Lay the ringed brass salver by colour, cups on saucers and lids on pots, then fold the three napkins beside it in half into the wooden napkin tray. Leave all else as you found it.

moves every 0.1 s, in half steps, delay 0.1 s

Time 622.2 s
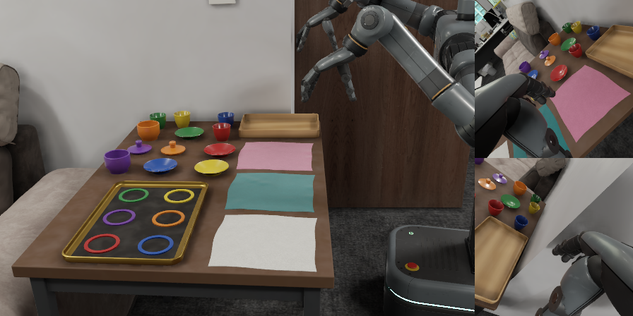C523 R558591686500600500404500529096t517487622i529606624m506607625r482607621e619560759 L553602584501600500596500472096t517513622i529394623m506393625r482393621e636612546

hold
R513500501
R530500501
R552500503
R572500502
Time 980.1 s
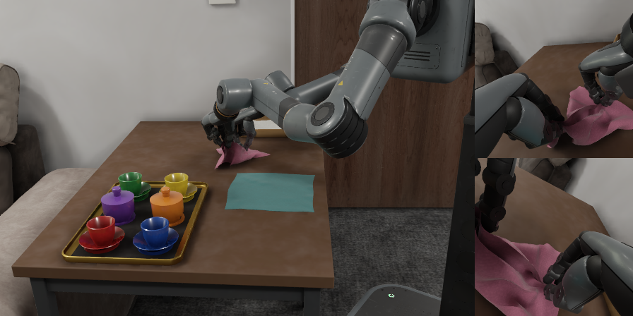C523 R494648615495600495417498555000t516535622i524548624m506554620r487541562e598593644 L484633589517595525569507428000t514461623i524448625m506444622r486457556e539588482

Rt504519494m500497500
Rr500500497
Rt504519493m500496499r500501497
hold
Rt504519493
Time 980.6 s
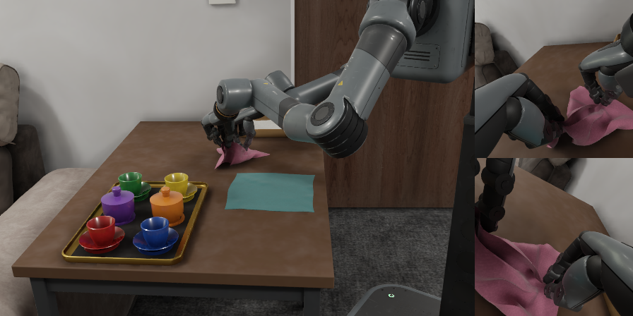C523 R494648615495600495417498555000t515536622i524549624m506553621r487541558e598593644 L484633589517595525569507428000t514461623i524448625m506444622r486457556e539588482

Rr500501499
R501504498
Rr500501499
hold
R501506498
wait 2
R501498496 L500500500500498500500
R501488498 L500500500499496502500
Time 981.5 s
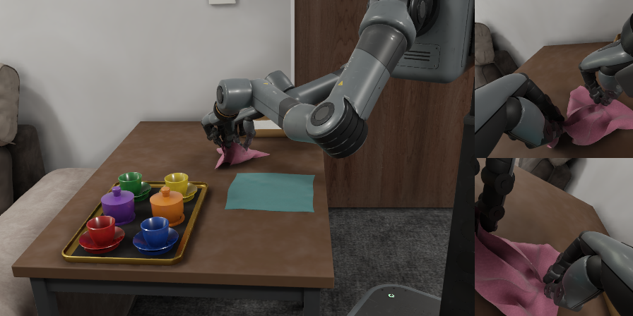C523 R494648615495600495417498555000t515536622i524549624m506553621r486543556e598593644 L484633589517595525569507428000t514461623i524448625m506444622r486457556e539588482

R502478501497498501500m500496499 L500498500499496502500
R503468503497496503500 L500496500498496499500
R505466504493496506500 L502494501498494499500
R506466502491494507500 L502494501500492500500
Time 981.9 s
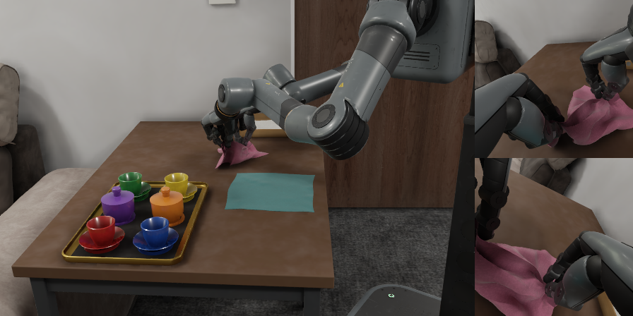C523 R494643615493600493416498554000t515538622i524550625m506551621r486543556e599592646 L483633589516596525572506431000t514461623i524448625m506444622r486457556e540589482

R507468505491492507500t504518493m500497498 L500496500500492500500
R509468505491492507500 L500494500497492501500
R507472505493494506500 L500496500497494501500
R505476504494496504500 L502498501498496499500
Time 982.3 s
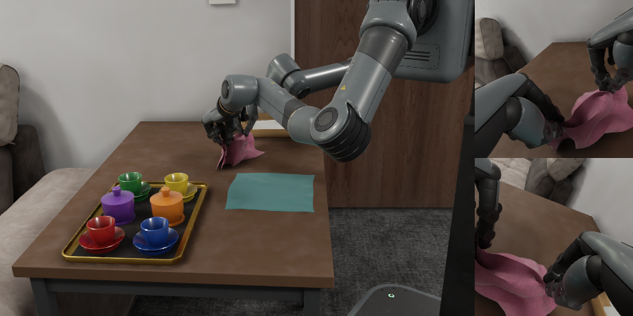C523 R496636616489598485413497549000t515539622i524550625m506551621r486543556e604593651 L483631589514596524576506435000t514461623i524448625m506444622r486457556e541590483

R504482501494496504500e509494516 L502498501500496500500
R503486503
R502492501497498501500 L500498500500498500500
hold
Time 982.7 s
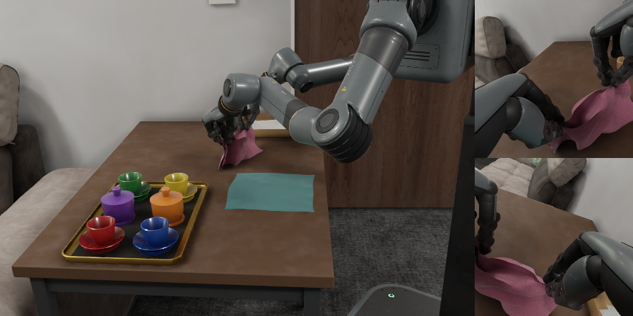C523 R496632616487597482412497547000t515539622i524550625m506551621r486543556e606592654 L484631589513596525577506437000t514461623i524448625m506444622r486457556e542591484

R500500500
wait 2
R504494501499502502500 L499496502
R510490502499504502500 L500492504500504500500
R519484501499510502500 L500484506499510502500
